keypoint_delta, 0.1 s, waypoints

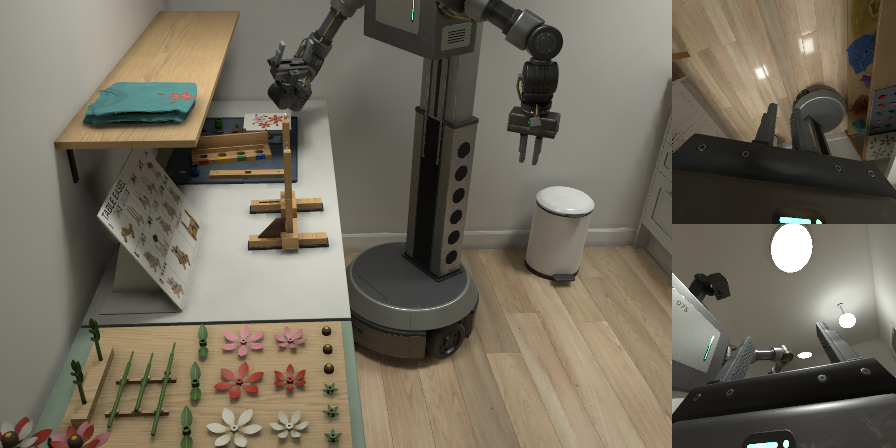R -118 539 1995, 27 -89 -35, -87 -7 -49, 86. L 477 663 1449, 6 100 8, -88 2 47, 20. Base. Camera 1734, 0 51 86, 100 -1 0

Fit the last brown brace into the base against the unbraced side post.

R489538528423457517424510521 L500501499500500500501500501 B500500499
